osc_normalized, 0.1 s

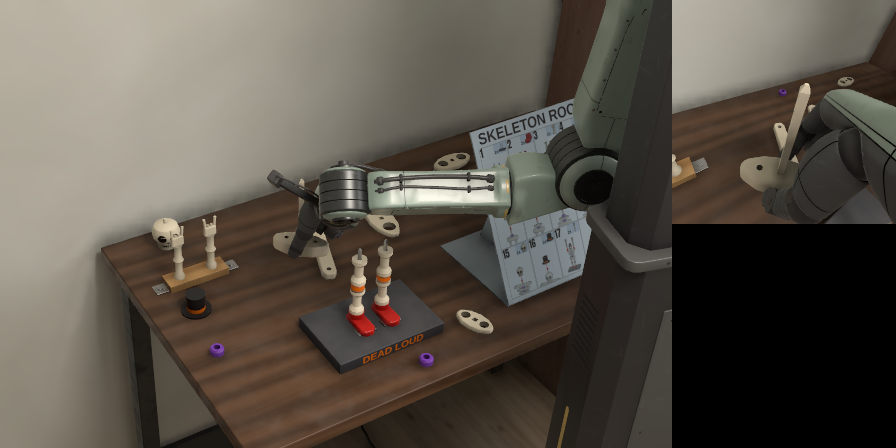R 331 385 120, 26 33 -91, 78 -62 0, 21, tips 19 28 148, 20 81 150, 9 54 76, -13 52 68. Base. Camera -1049 776 1216, 76 -25 -60, -28 -96 3

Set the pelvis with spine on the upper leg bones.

[-0.057, -0.048, 0.096, -0.002, 0.006, 0.113, 0.90, 0.000, 0.000, 0.000, 0.000, 0.000, 0.000, 0.000, 0.000, 0.000, 0.000, 0.000, 0.000, 0.000, 0.000, 0.000]
